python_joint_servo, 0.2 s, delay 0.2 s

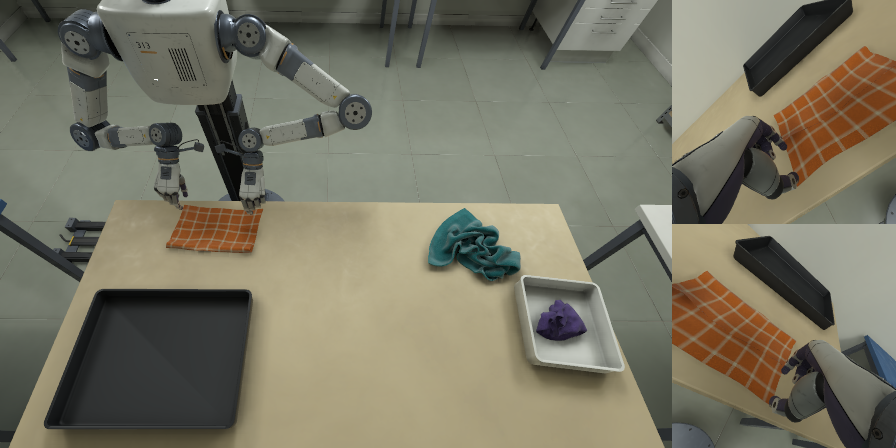R joints 8 27 -68 131 -19 -98 71, 312 -59 57, 1 0 -100, 100 -7 1, 23, tips 15 21 124, 15 74 125, 6 43 74, -10 41 66, -21 39 60. L joints 36 60 -92 138 -3 -76 89, 329 179 58, 1 0 -100, -100 7 -1, 23, tips 15 -21 124, 16 -73 126, 6 -44 74, -10 -41 66, -21 -39 60. Torso joints 778. Base. Camera 1000 444 992, -54 1 -84, 0 100 2
right.servo_j([0.138, 0.479, -1.188, 2.294, -0.331, -1.703, 1.235])
right.gripper.move(0.023)
right.move_thumb(0.015, 0.021, 0.124)
right.move_index(0.015, 0.074, 0.125)
right.move_middle(0.006, 0.043, 0.074)
right.move_ring(-0.010, 0.041, 0.066)
right.move_little(-0.021, 0.039, 0.060)
left.servo_j([0.632, 1.048, -1.612, 2.409, -0.060, -1.320, 1.552])
left.gripper.move(0.023)
left.move_thumb(0.015, -0.021, 0.124)
left.move_index(0.016, -0.073, 0.126)
left.move_middle(0.006, -0.044, 0.074)
left.move_ring(-0.010, -0.041, 0.066)
left.move_little(-0.021, -0.039, 0.060)
torso.move(0.778)
base.move(0.000, 0.000, 0.000)

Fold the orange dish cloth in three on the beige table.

right.servo_j([0.113, 0.498, -1.215, 2.186, -0.361, -1.584, 1.300])
right.move_index(0.014, 0.073, 0.125)
right.move_little(-0.021, 0.039, 0.059)
left.servo_j([0.567, 1.011, -1.631, 2.297, -0.145, -1.250, 1.592])
left.move_thumb(0.015, -0.020, 0.124)
left.move_index(0.015, -0.072, 0.126)
left.move_middle(0.006, -0.044, 0.073)
left.move_little(-0.021, -0.040, 0.059)
